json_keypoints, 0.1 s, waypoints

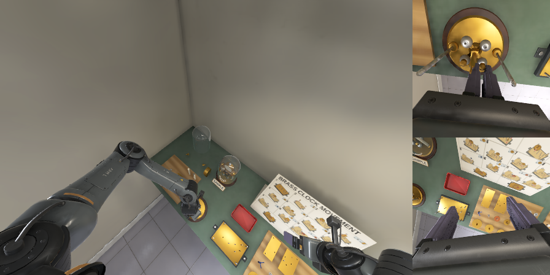R 404 -248 347, 24 9 -97, 35 -94 0, 94. L 283 169 68, 1 0 -100, -22 -98 0, 11. Base. Camera 221 40 966, 49 32 -81, 55 -84 0
{"right": {"points": [375.0, -259.2, 463.0, 384.5, -194.7, 347.2, 423.9, -301.7, 347.1]}, "left": {"points": [282.4, 168.5, 188.5, 280.2, 153.7, 68.4, 286.8, 183.7, 68.5]}, "base": [0.0, 0.0, 0.000]}

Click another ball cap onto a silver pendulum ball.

{"right": {"points": [374.9, -259.5, 463.1, 384.4, -195.1, 347.3, 423.9, -302.0, 347.1]}, "left": {"points": [282.3, 168.6, 181.5, 281.2, 159.0, 61.4, 285.5, 178.5, 61.5]}, "base": [0.0, 0.1, 0.000]}
